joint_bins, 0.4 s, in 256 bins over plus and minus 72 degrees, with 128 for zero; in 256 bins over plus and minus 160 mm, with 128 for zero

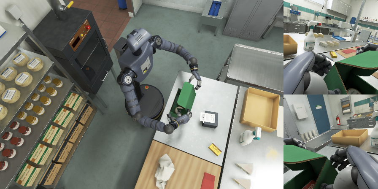R joints 41 30 -10 81 98 -81 0, 576 -166 193, -30 77 -56, 83 50 24, 46, tips 15 17 125, 21 78 125, 4 77 125, -12 78 121, -28 79 110. L joints 33 38 -28 115 68 -49 44, 536 57 193, -1 -83 -56, -95 17 -24, 45, tips 15 -17 124, 21 -77 125, 4 -77 125, -12 -78 122, -28 -80 109. Torso joints 693. Base. Camera 677 -675 1483, -32 32 -89, 83 55 -11

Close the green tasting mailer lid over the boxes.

106 126 141 143 133 137 100 120 128 128 128 128 128 128 128 128 128 128 128 128 128 128 128 109 131 128 140 111 150 112 118 129 128 129 128 128 128 128 128 128 128 128 128 128 128 128 128 128 128 128
